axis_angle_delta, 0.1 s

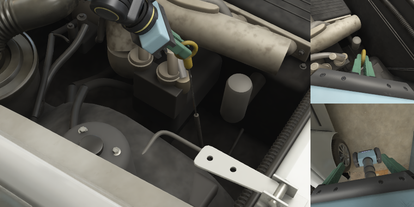R 423 7 1098, 0 0 -100, 0 -100 0, 110. L 313 798 941, 48 44 -76, 73 -68 7, 9. Camera 652 181 1736, -32 49 -82, 82 57 2

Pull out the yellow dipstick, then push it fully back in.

right position: -0.1 -0.1 0.1; rotation: 0.56 -0.83 -0.02 0.1
left position: -0.1 0.1 0.8; rotation: 0.86 -0.51 0.02 0.7; gripper: 0.0
